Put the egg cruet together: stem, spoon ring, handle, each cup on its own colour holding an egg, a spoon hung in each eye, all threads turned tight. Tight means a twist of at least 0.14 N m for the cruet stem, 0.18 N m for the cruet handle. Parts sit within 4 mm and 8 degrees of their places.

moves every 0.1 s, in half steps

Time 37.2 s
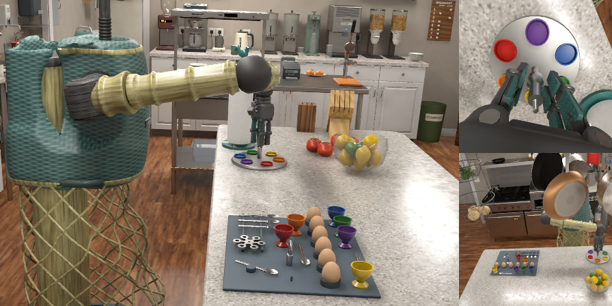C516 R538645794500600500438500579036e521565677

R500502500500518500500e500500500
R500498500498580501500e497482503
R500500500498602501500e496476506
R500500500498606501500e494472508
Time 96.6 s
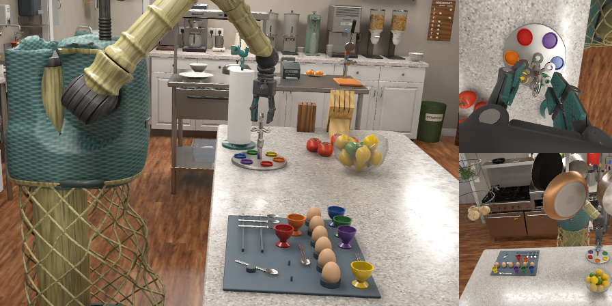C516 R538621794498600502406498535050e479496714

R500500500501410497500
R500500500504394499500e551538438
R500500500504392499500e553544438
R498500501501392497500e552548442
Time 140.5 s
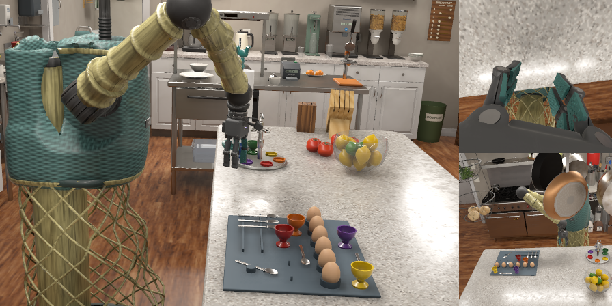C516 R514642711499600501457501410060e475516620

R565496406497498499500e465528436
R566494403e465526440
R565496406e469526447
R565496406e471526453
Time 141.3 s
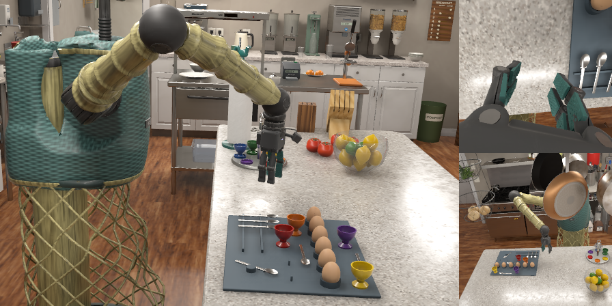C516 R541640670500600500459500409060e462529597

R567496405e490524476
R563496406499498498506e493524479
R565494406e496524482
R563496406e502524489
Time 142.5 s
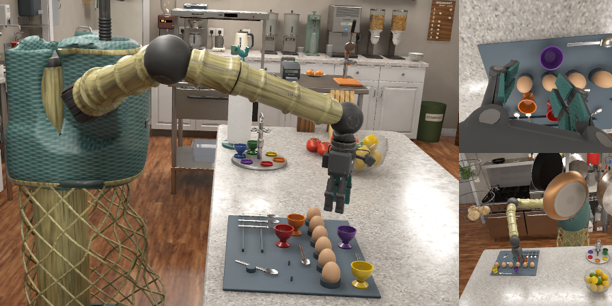C516 R581638609500600501461501408066e467546592

R536514450
R516526480
R507518496
hold
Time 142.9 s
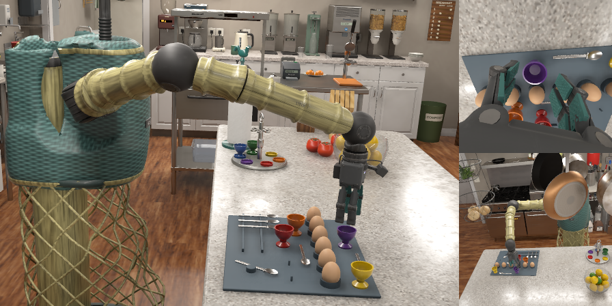C516 R586642602500600500461500408066e471550593

hold
R499498503
hold
hold
hold
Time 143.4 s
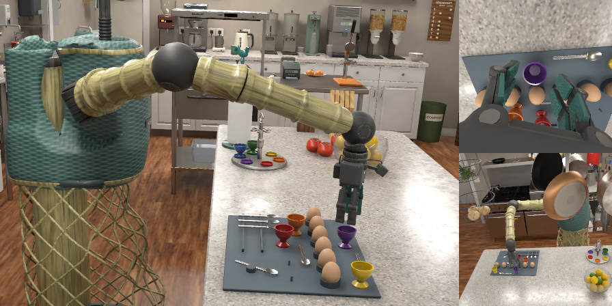C516 R586642602500600500461500408066e471550593

R499498504
hold
hold
hold
R498524501
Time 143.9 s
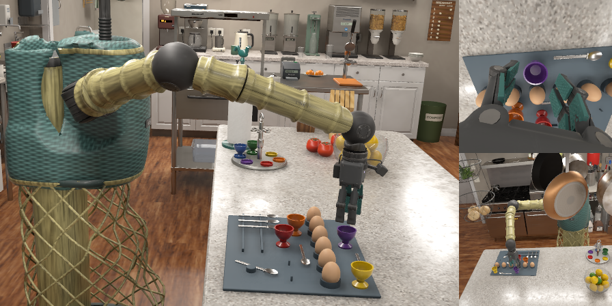C516 R586642602500600500461500408066e471550593

R498548501
R500554500e509528497
R500542500
R498524501
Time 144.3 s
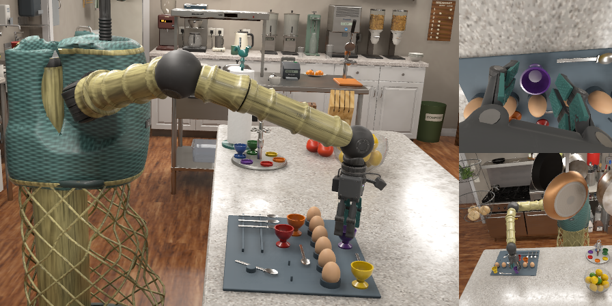C516 R586652602500600500461500408066e473554593

hold
hold
R498498501500500500476
hold
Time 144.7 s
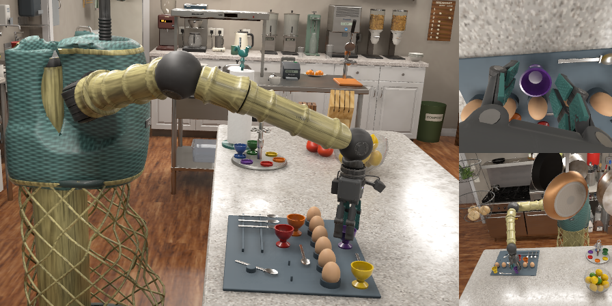C516 R586653602500600500461500408066e473555592

hold
hold
hold
R501498502500500500491
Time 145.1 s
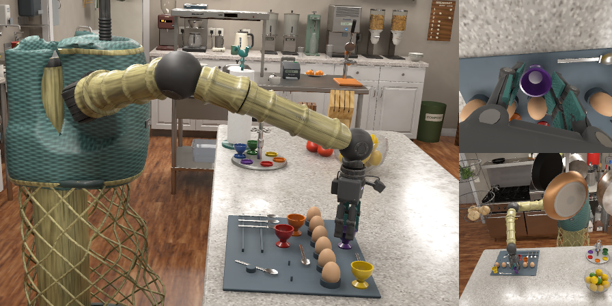C516 R586653602500600500461500408048e473555592

hold
hold
hold
R499480503
R498458507
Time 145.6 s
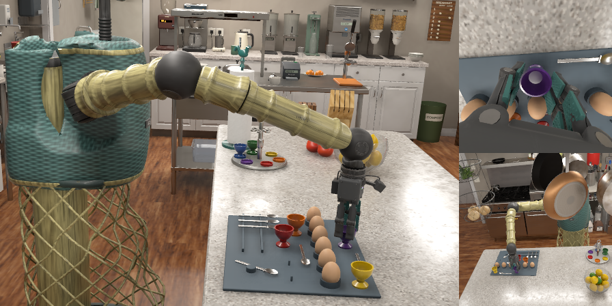C516 R586652602500600500461500408048e473554592

R493432523500498500500
R486418545500494500500e479460501
R474434572500488500500e479460501
R467462594501484502500e487466505
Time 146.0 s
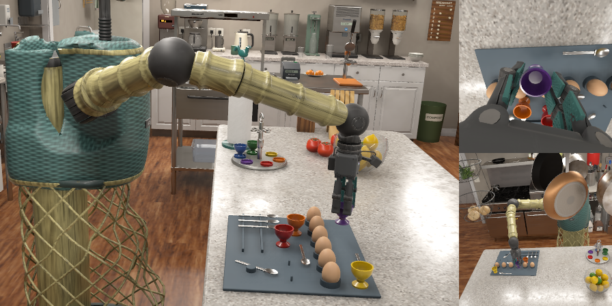C516 R582637611501600500466500406048e468546593

R465486603501484502500e494474508
R465498609501484502500e499480509
R464502610501484502500e502482512
R463498608502484499500e505480515
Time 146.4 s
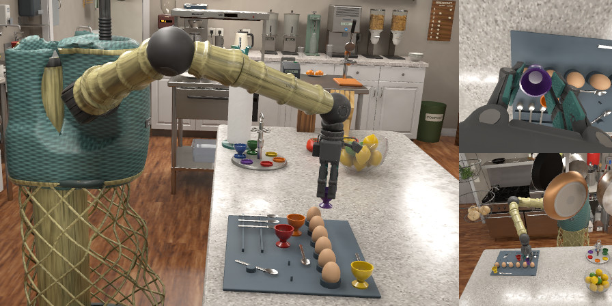C516 R575636634500600499478499403048e468540595

R462500606503484501500e508480518
R463500608501482502500e513482521
R463502608501482502500e517482526
R463500608502484499500e520482527
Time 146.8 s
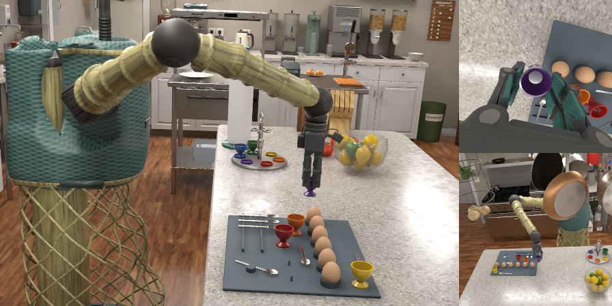C516 R567636657500600499490499400048e470536600

R463500608502484499500e521482531
R463500608501484502500e527482535
R463502608501482502500e528484539
R465500607502482499500e529484541
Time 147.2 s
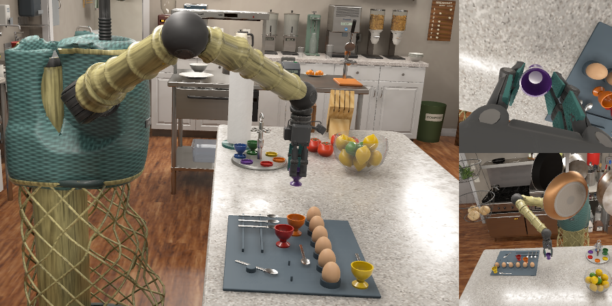C516 R559636680500600499503499400048e476531608

R462500606502484499500e530486545
R462498606501484502500e534484550
R464502605501484502500e535486553
R465502609502484499500e537486557
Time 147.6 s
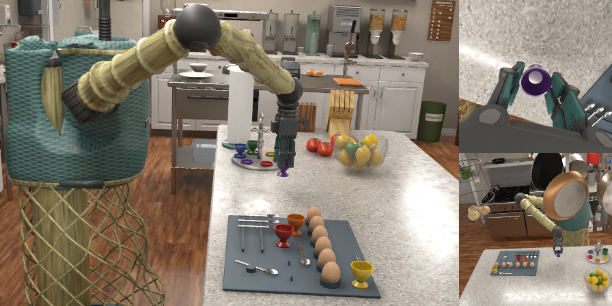C516 R551636703500600499515499401048e483528619

R463500608502482499500e535488560
R462498606500482500500e536490562
R462500606501484502500
R465500607503484501500
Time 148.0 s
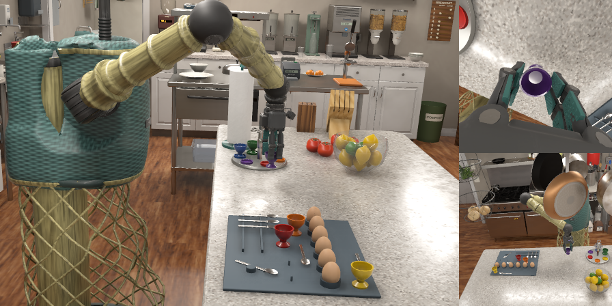C516 R543637726500600499528499404048e491525633

R465502607502484499500e534494573
R462500606502482499500e534498573
R462500606500482500500e533500578
R464500605500484500500e530500581
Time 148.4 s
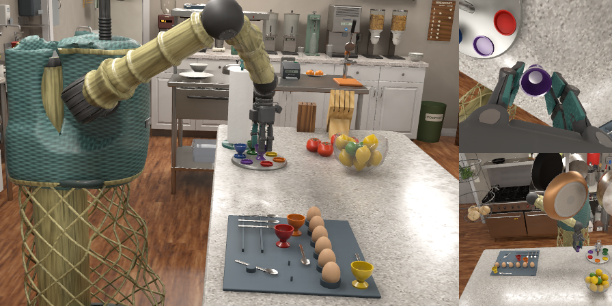C516 R535637749500600499540499408048e498523650

R464502605502484499500e526502582
R466500605503484501500e524502583
R466502598503484501500e522504581
R470508586502486499500e519508574
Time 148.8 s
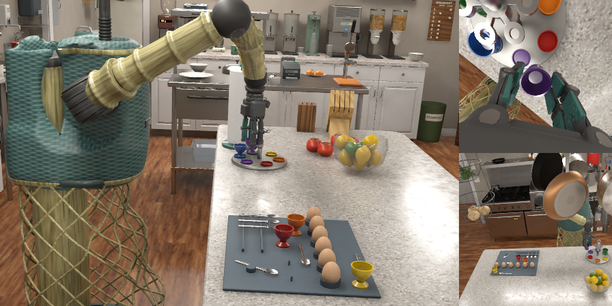C516 R527637772500600500551500414048e504524669

R481520555500492500500e515512550
R489526525500496500500e514516527
R498520505e507510508
R500506500502500499500
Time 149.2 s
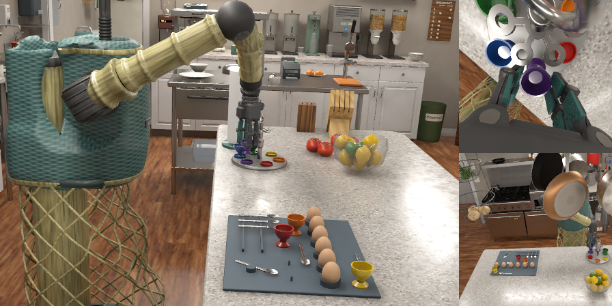C516 R525642780500600500554500416048e506526677

hold
hold
R502516499
R501532497
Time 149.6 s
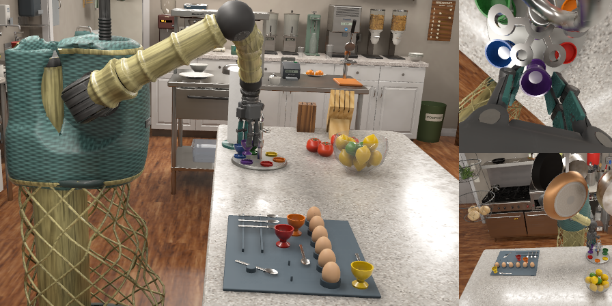C516 R525643780500600500554500416048e506527677

R500538500
R498534501e511518507
R498524501
R500512500
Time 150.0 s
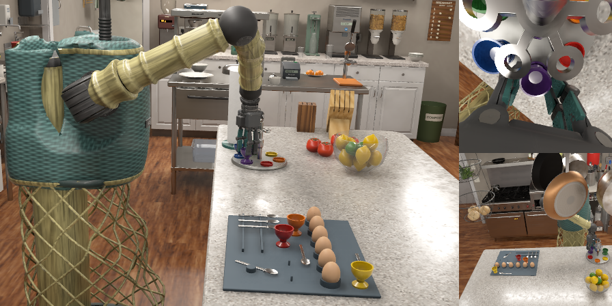C516 R525650780500600500554500416048e509530679

R500504500
hold
hold
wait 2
R499500498
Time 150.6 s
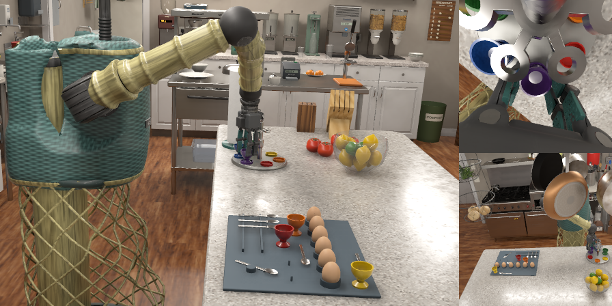C516 R525651780500600500554500416048e509530679

hold
hold
hold
R500500500500500500510
R500500500500500500509
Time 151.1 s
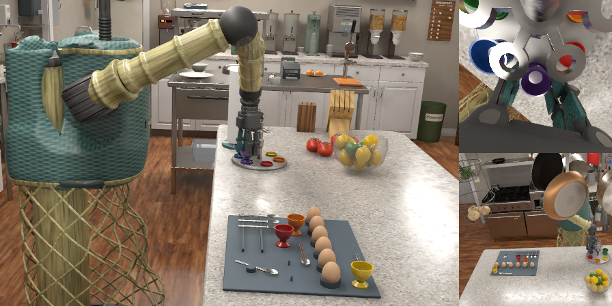C516 R525651779500600500554500416048e509530679

hold
hold
hold
hold
R501482497
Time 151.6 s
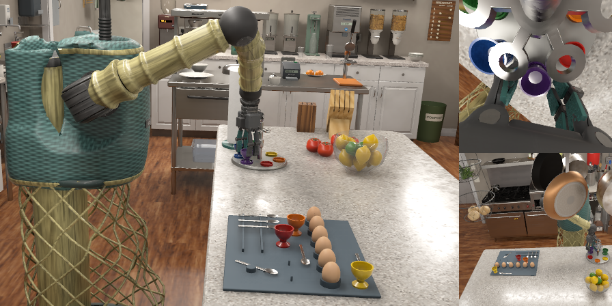C516 R525651779500600500554500416057e509530679

R502468489
R503468459e486484452
R505478428e483490426
R511486403500498500500e477492408
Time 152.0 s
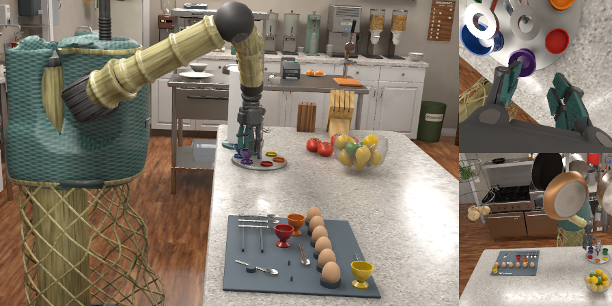C516 R526645768500600500554500416057e505527669

R512494392e473496403
R511494390e470498400
R512494392e466500400
R513496390498498501500e461500404
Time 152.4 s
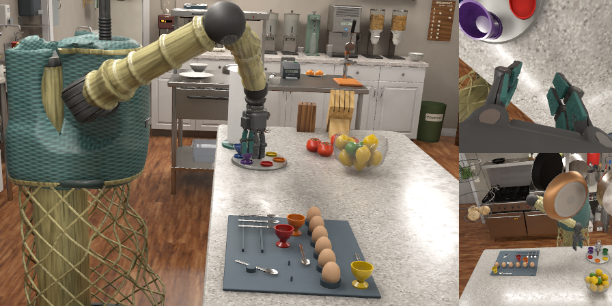C516 R529644744501600500555500417057e499526647

R511496390e457504407
R511494390e453504406
R511494390500498500504e450506409
R512494388e446510411
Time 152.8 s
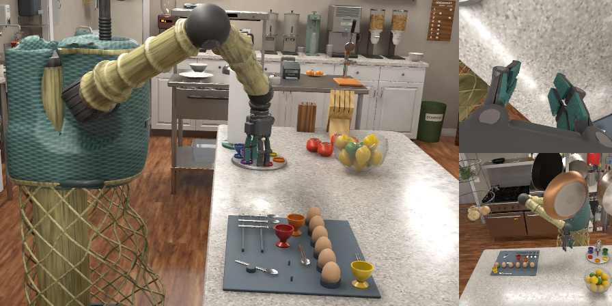C516 R531643720500600501557501418061e488528626

R511494390e444512416
R511494390e441516419
R511494390498498501500e440516423
R513494390e439518426
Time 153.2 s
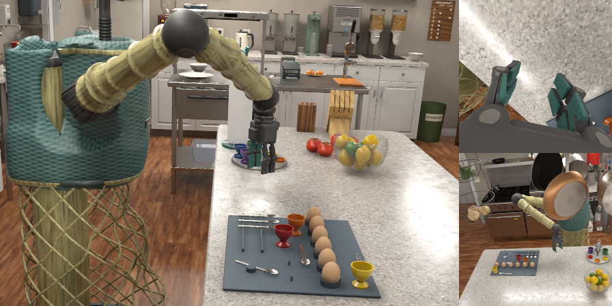C516 R534641696500600501557501418061e475531607

R513494390e438520430
R513494390e438522437
R513494390498498501500e438522441
R513494390e439524445
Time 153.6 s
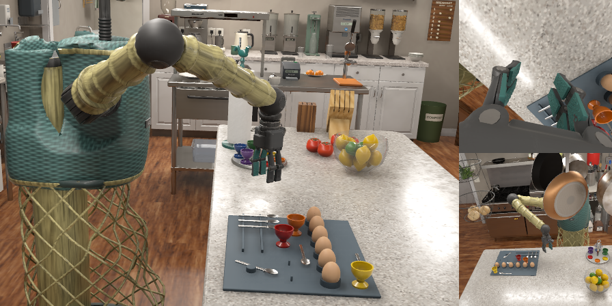C516 R536640671500600501558501419061e461537592

R512494392e440524449
R513494390e441524452
R513494390497498499505e443526458
R514494392e447526463
